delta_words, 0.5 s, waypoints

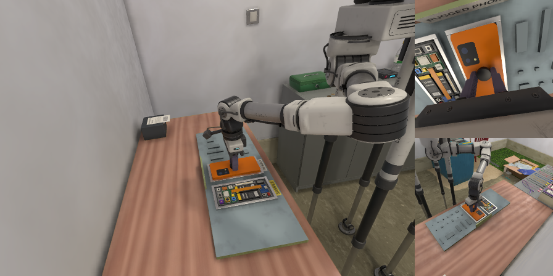R 43 505 614, 0 100 0, -13 0 99, 30. Base. Camera 544, -6 53 85, 99 11 0

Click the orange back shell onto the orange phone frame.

R down 16 close 8 B500500500
